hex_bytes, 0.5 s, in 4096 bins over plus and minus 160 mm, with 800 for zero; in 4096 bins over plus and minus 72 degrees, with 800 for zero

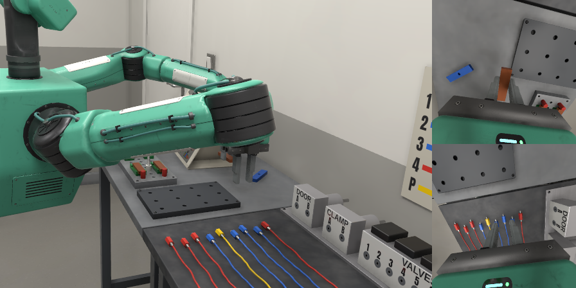R 92 414 1090, 0 100 0, 91 0 41, 26. L 63 441 1347, 0 100 1, -90 1 -43, 21. Base. Camera 549, 2 29 96, 100 -6 0

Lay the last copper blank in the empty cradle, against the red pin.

800800800800800800C492D1ACD7FF80080D80EE7E800800800
